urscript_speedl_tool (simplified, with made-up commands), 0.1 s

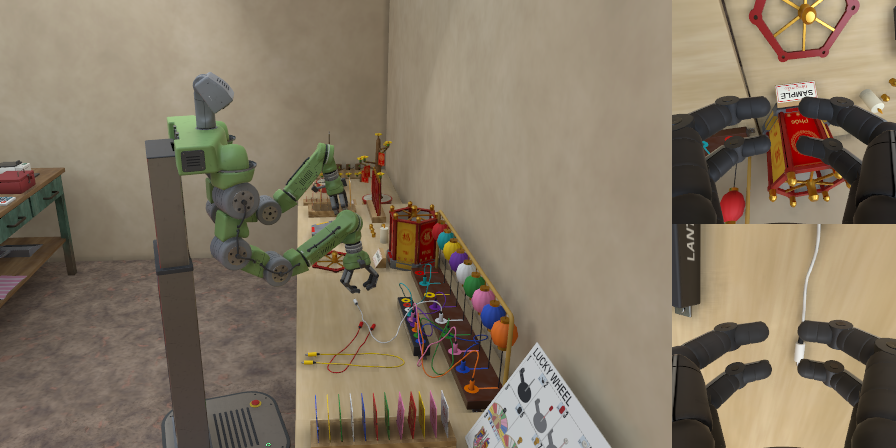R 88 951 1907, 18 98 -9, -94 15 -30, 21, tips 18 -19 131, 18 18 130, -18 19 131, -18 -19 131. L 22 782 2283, 27 95 12, 2 -14 99, 21, tips 19 18 131, 18 -18 131, -18 -19 131, -18 19 131. Base. Camera 1019, 0 34 94, 100 0 0

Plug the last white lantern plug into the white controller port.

right: speedl(in_tool([0.001, -0.024, 0.019, -0.05, 0.00, -0.01]), a=5)
right: rq_move(211)
right: set_thumb([0.000, 0.000, 0.000])
right: set_index([0.000, 0.000, 0.000])
right: set_middle([0.000, 0.000, 0.000])
right: set_ring([0.000, 0.000, 0.000])
left: speedl(in_tool([-0.024, 0.005, 0.025, 0.02, 0.04, 0.00]), a=5)
left: rq_move(213)
left: set_thumb([0.000, 0.000, 0.000])
left: set_index([0.000, 0.000, 0.000])
left: set_middle([0.000, 0.000, 0.000])
left: set_ring([0.000, 0.000, 0.000])
set_base([0.010, -0.001, 0.01])
